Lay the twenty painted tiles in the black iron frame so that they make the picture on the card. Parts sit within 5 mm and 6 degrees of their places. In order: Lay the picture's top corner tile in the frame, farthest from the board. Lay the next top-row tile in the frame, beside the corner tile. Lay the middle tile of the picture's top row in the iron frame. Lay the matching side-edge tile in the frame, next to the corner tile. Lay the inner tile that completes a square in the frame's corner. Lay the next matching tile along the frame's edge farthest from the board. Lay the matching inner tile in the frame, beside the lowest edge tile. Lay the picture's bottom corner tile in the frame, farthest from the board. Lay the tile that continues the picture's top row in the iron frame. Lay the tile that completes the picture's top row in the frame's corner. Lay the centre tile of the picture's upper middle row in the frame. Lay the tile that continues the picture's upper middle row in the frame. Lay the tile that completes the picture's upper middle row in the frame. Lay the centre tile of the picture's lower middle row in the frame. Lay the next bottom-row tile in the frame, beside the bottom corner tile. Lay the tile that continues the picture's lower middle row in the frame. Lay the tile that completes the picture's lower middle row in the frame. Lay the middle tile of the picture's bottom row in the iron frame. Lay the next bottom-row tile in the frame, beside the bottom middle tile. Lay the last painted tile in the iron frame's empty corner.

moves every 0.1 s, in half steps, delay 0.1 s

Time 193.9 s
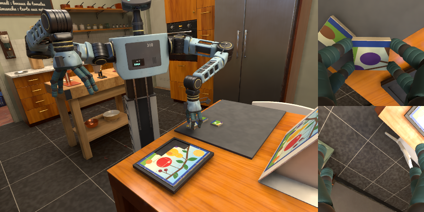C521 R424539406500600500600500493112t519434631i519566631m481566631r481434631e372501460 L535613467501600501520501402045t519531631i519470631m481470631r481531631e587531515

L412506381498428502500e400524403
L427512401498430502500
L449514429498442502500
L467512452496456499500
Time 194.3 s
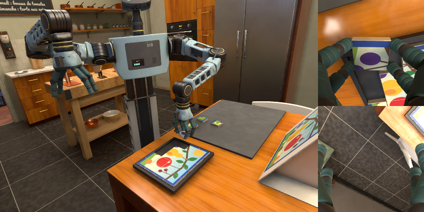C521 R424539406500600500600500493112t519434631i519566631m481566631r481434631e371501460 L520613447500600502556501417045t519531631i519470631m481470631r481531631e572536498

L484508475496472499500
hold
hold
hold
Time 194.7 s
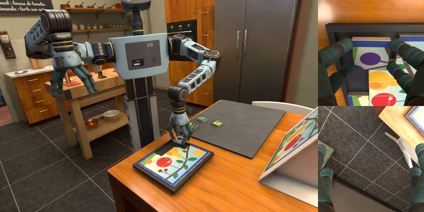C521 R424539406500600500600500493112t519434631i519566631m481566631r481434631e371501460 L516615441500600501571500430045t519531631i519470631m481470631r481531631e566537494

L502498500
hold
L502500500
L500510500
L498522500500500502500
